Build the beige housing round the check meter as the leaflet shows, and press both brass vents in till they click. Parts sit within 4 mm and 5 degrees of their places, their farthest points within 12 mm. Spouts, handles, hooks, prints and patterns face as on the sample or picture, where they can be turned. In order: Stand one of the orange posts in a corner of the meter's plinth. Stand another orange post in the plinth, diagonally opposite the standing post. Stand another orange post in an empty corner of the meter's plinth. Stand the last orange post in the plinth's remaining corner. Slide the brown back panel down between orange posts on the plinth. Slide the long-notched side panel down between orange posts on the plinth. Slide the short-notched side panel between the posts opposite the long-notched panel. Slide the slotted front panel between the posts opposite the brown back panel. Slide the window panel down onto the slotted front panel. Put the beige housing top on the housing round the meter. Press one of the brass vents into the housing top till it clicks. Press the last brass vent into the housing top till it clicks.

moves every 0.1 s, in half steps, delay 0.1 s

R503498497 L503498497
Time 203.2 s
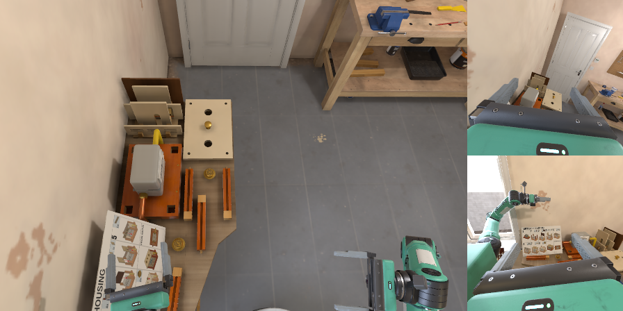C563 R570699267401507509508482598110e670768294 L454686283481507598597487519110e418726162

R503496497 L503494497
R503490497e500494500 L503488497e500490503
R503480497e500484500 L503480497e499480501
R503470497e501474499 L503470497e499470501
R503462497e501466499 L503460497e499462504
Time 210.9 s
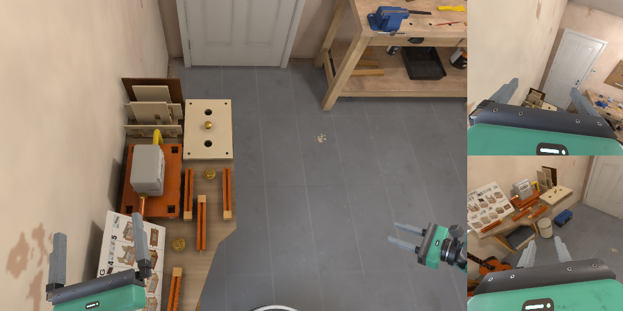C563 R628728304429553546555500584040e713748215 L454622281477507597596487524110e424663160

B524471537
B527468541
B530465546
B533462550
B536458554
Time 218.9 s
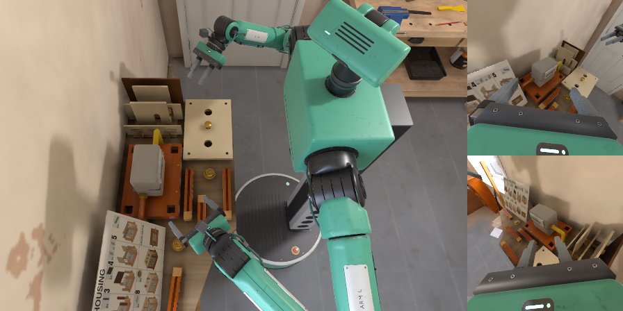C563 R475728440448553433422500562040e572749516 L478724317443548567576500564110e579693218

L507520490493496496500
L506510494
hold
hold
hold
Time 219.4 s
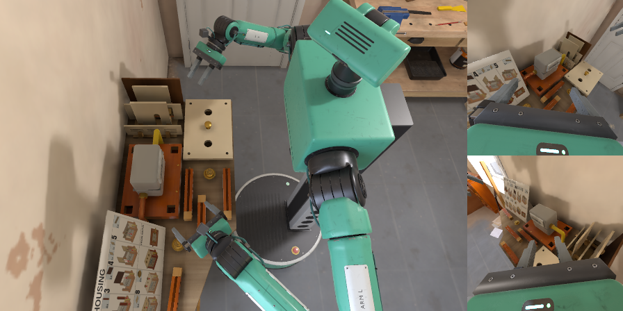C563 R475728440448553433422500562040e572748516 L479729314444553564575500566110e580694219

hold
hold
L504496501
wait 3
L503498500e503508500
Le507530504
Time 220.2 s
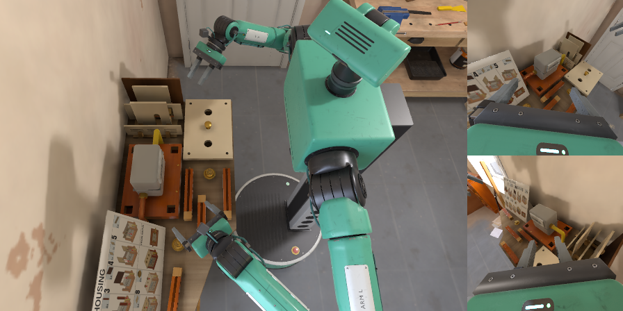C563 R475728440448553433422500562040e572748516 L479728314444553564575500566110e580695219

Le507550510
Le507564516
Le510578521
Le508586528
Le505590534
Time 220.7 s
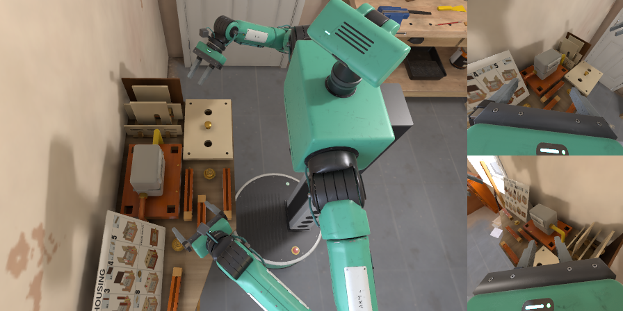C563 R475728440448553433422500562040e572748516 L479728314443553564575500566110e583709222

Le501590538
L503500503500500497500e497592542
Le492590549
L501498501500500500500e491586554
L503498500e489584558
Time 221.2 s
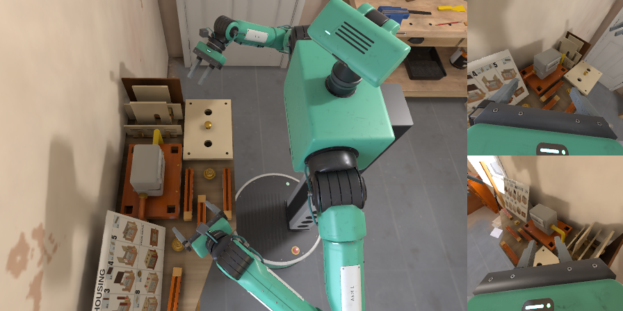C563 R475728440448553433422500562040e572748516 L479728315444553564575500566110e583733233

Le487576558
hold
hold
hold
R502516487503496500504
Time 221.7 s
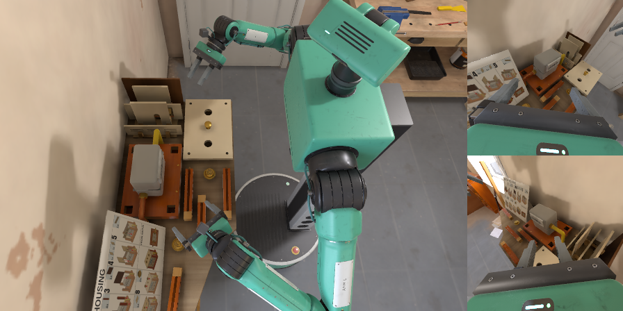C563 R475728440448553433422500562040e572748516 L479728315444553564575500566110e581747243

R499536473504490499500
R495554458506484497500
R492568446509480497500
R492580438510478496500
R494586433509476497500
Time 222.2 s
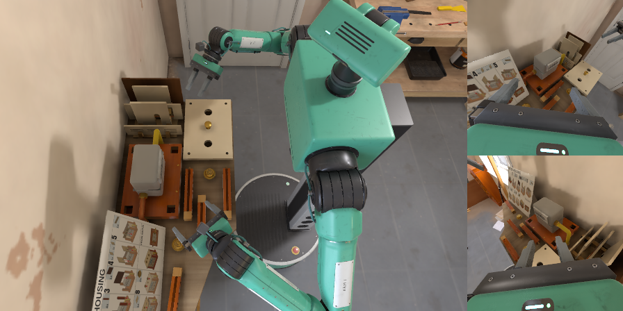C563 R474739432456557431415499553044e568751514 L479728315444553564575500566110e581747243

R494586433509476497500
R495584435509476497500
R494586433506474497500e462534453
R492586435504474499500e464534449 Le497506506
R492584435504474499500e462530450
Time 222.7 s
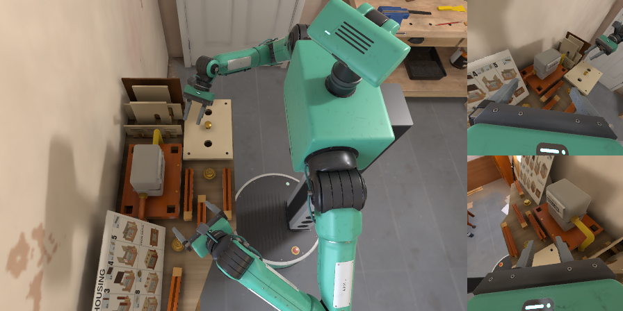C563 R471763414473563427406498533044e558758505 L479728314444553564575500566110e581747243

R494584436503474497500e461528449
R494584436500474497500
R494584436500474497500
R494576442500478500500
R493564450500480500500
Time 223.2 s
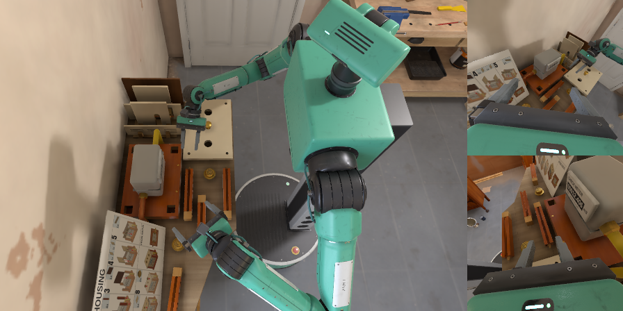C563 R468786396493564424400500509044e548765491 L479728314444553564575500566110e581748244

R496548465500484500500
R499532476500490500500
R500516489
R500504497
hold
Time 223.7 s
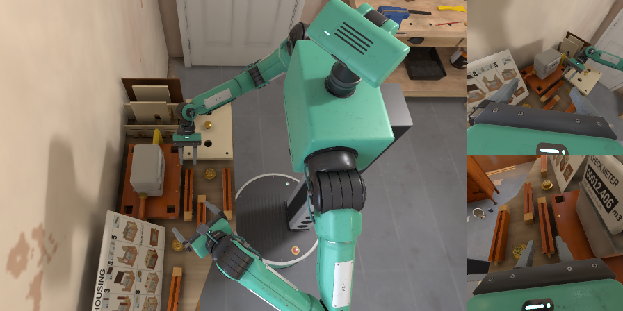C563 R467797387502564423400500497044e542768483 L479728314444553564575500566110e581748244

hold
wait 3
R501500504
hold
hold
hold
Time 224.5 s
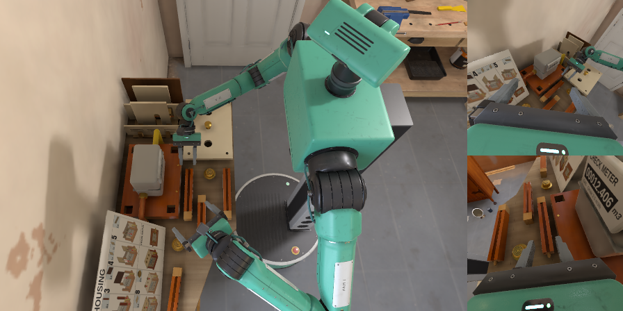C563 R467798387502564423400500497044e542768483 L479728314444553564575500566110e581748244

R502512487
R503530472
R503544460e500518458
R503550458497500500500
R503550463
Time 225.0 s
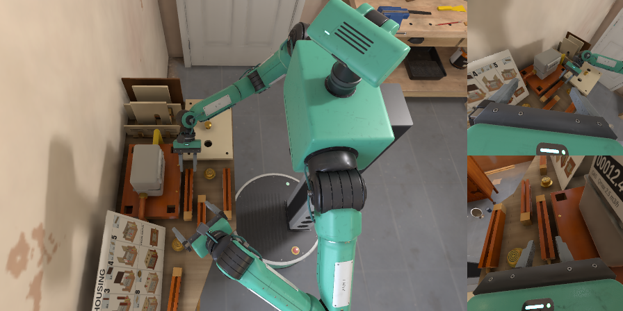C563 R467805381502564423400500497044e542770478 L479728314444553564575500566110e581748244

R503544475500500500500
R503536486
R503528492
R503516497
hold
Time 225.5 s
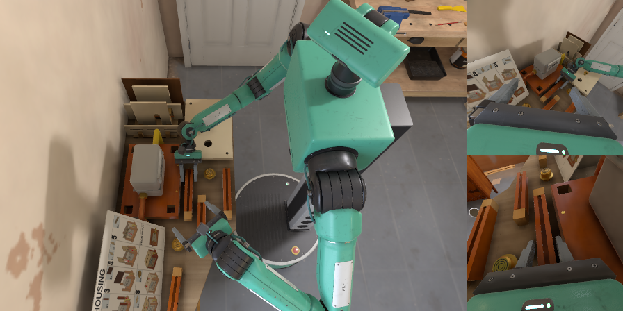C563 R467815375502564423400500497044e542772471 L479728314444553564575500566110e581748244

R500500503
R500500503500500500460
R501498501500500500460
R501498501500500500461
hold
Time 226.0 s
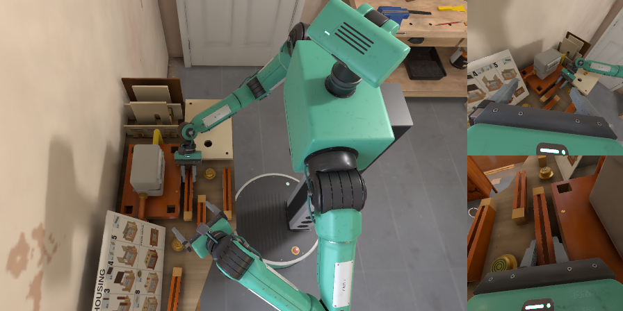C563 R467815375502564423400501497032e542772471 L479728314444553564575500566110e581748244

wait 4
R501478501
R501454501500500503500
R499432499501498507500
R496420496504494513500e482490510
R492414491510488521500e472488505
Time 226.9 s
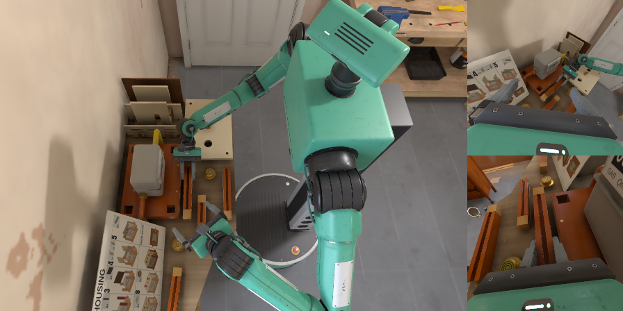C563 R467805375501565424400497496032e541771473 L479728314444553564575500566110e581748244

R489414489511486528500
R487416487512484530500
R487414487514482531500
R487416487515482530500
R487414487515482530500e442474489 L503498503
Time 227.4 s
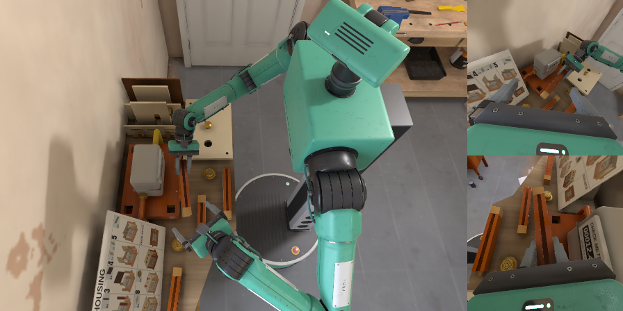C563 R463783372493573432406473480032e530767475 L479728314444553564575500566110e581748244

R487414487514482528500e441472485
R487416487515480527500e437468484
R483422486518480527500
R480426486518480527500
R476434484517480526500
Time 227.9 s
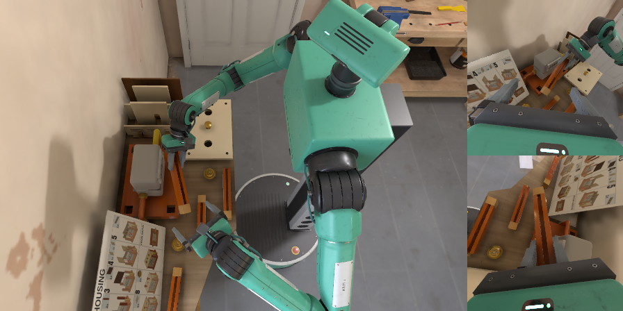C563 R459762368484581443420455459032e514758471 L479728314444553564575500566110e581748244

R470442484517480526500
R465450484518480524500
R461456483520478523500
R456464481520478523500e449454466
R452472480520478523500
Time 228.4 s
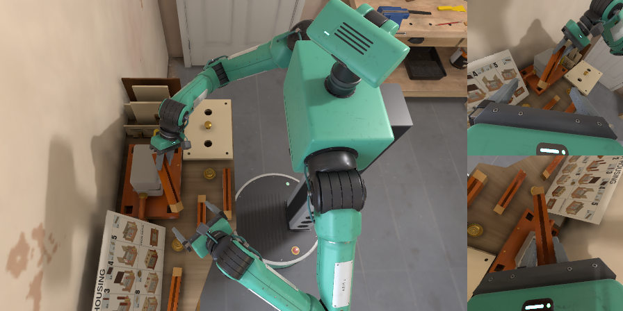C563 R449749363475585454442449437032e497745465 L479728314444553564575500566110e581748244

R449482480521478521500
R442486481521478521500
R437492478522478520500
R435498477524478519500
R435500477524476519500e469456454
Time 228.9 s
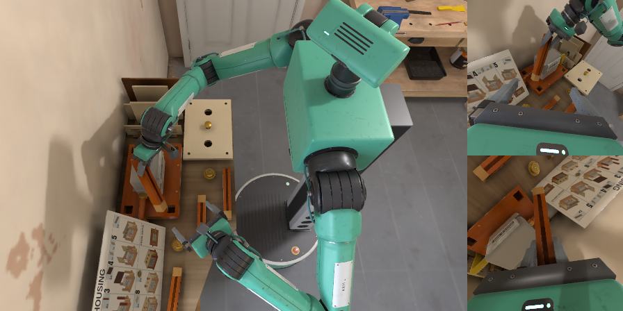C563 R434746356467588466466456417032e486733457 L479728314444553564575500566110e581748244

R434500478524476519500e474458453
R434500478522476517500e475458452
R435502477524478516500
R440514470525480517500
R447526465525482520500
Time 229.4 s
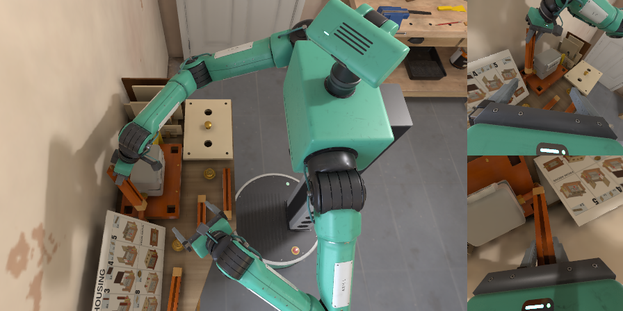C563 R415748349459589479491473404032e478721444 L479729314444553564575500566110e581748244

R461544466520486517500
R476556473514492514500
R492554486
R501540496503500503500
R504520501500500500500
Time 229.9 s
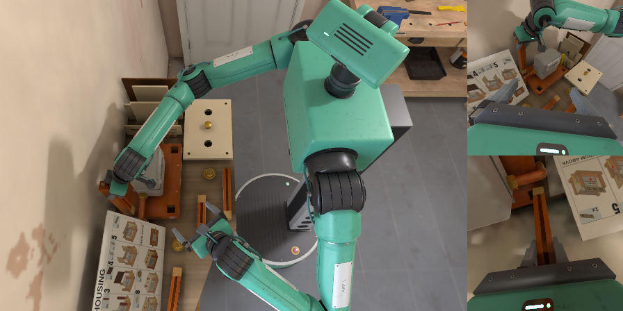C563 R407761342451586488501487401032e478718432 L479729314444553564575500566110e581748244

hold
hold
hold
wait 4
R498508513500500503500e504512501
R491518523500500506500
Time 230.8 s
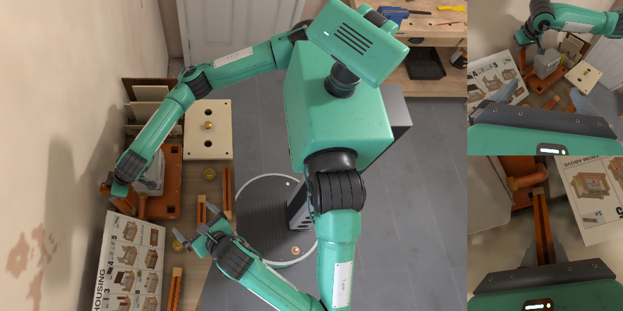C563 R407762342451586488501487401032e478719431 L479729314444553564575500566110e581748244

R488520525499500507500
R491516520
R494516514
R497512508500500503500
R500506503503500506500
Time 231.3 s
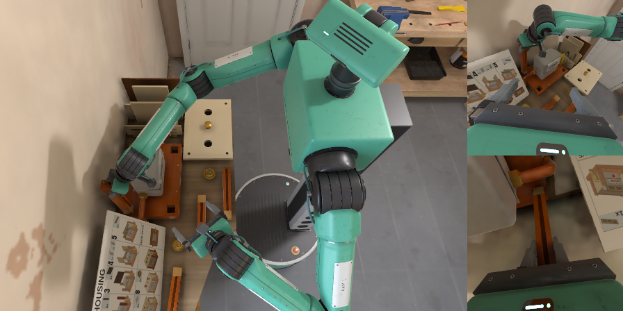C563 R405768347448584487502486401032e479722435 L479728314444553564575500566110e581748244

R504502501506500506500
R507500499507500507500
R510500496508500509500e497490489
R513502493508500509500e494484486
R513504493508500509500e495484483
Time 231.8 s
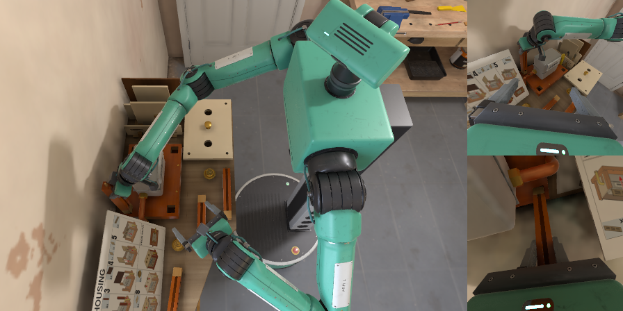C563 R405769346443582491503490401032e479722434 L479729314444553564575500566110e581748244

R514506492508500509500e496486482
R516512490508500509500e496488479
R516516490510500507500e497490477
R514518492508500506500e499494479
Re500498486
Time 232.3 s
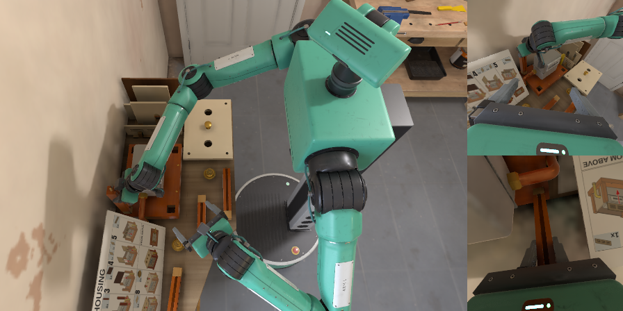C563 R409770343436577497503498400032e478718431 L479728314444553564575500566110e581748244

hold
hold
R500526503e500498489
R499542504500502494500e500492486
R497550503e504502484
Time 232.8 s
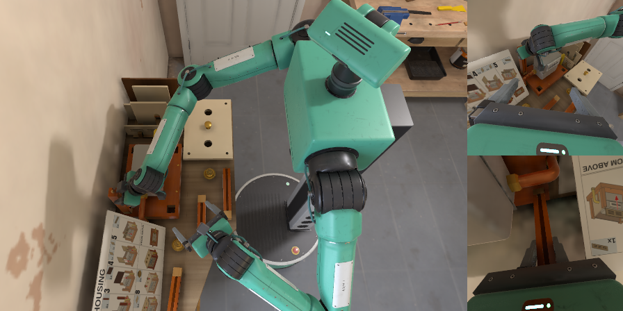C563 R410771342435576498503500400032e477717429 L479728314444553564575500566110e581748244

R496550504500500494500
R499548504500500494500
R499548507
R497550506
R497544506
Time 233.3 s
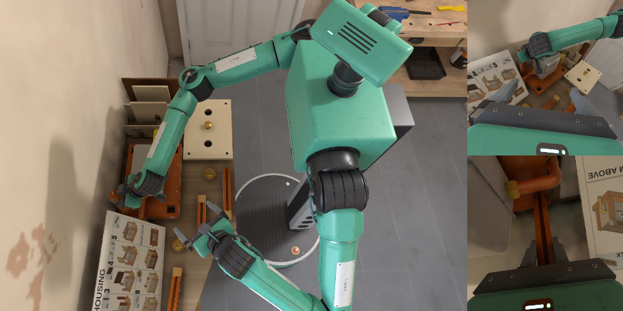C563 R409777342436577498502500400032e478717427 L480728315444553564575500566110e581748244

R499528504
R500518506
R500510506
R501506504501500496518
hold
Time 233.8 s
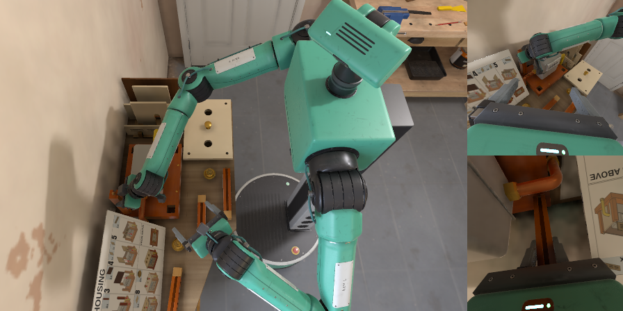C563 R409778342436577498502500400032e478717427 L479729314444553564575500566110e581748244

hold
hold
hold
R503496503
hold
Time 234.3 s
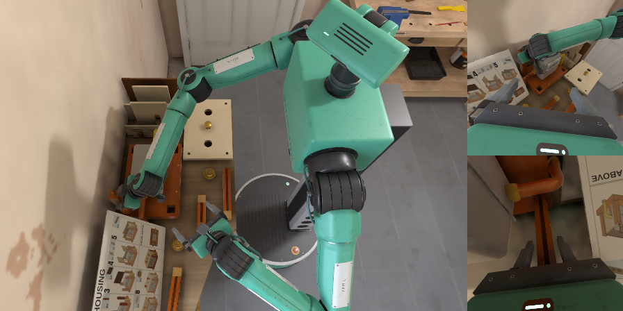C563 R409779342437578499502500400050e478717427 L479728314444553564575500566110e581748244

hold
hold
R508476503
R516452504499500501500
R521430504
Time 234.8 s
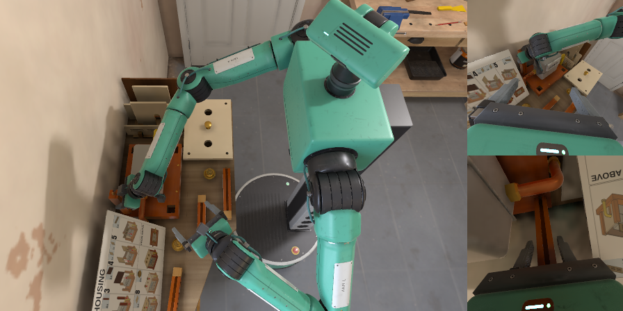C563 R409778342437578499502500400050e477716428 L479728314444553564575500566110e581748244

R525420506499502501500
R532424510493504499500
R539436515486506494500e493490535
R545464523479512490500
R549490527473516484500
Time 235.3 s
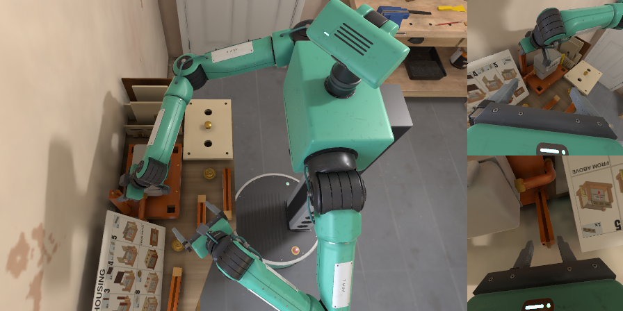C563 R416760344438579496500495400050e474709436 L479728314444553564575500566110e581748244

R552506530470516481500
R552508530470518481500
R551506529470518481500
R551504529472518480500
R552504530472518477500
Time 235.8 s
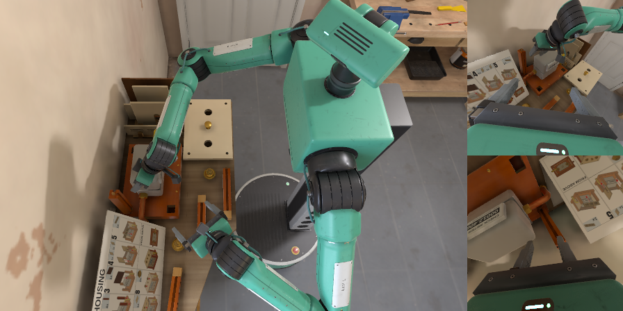C563 R429759351449585484482471406050e477717451 L479728314444553564575500566110e581748244

R553504529472518477500e528544548
R552506530473518479500
R552508530475518477500
R555510530475518477500
R556514529475520477500
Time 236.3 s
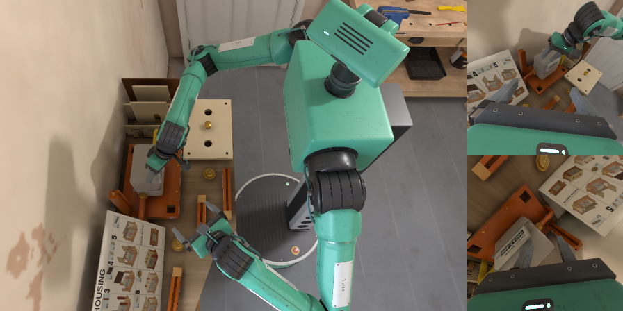C563 R443761358463588469459455420050e484728465 L479728314444553564575500566110e581748244

R558518530476520476500
R559520532476520476500
R562524532478520474500
R562528532478520474500
R565534532479520476500
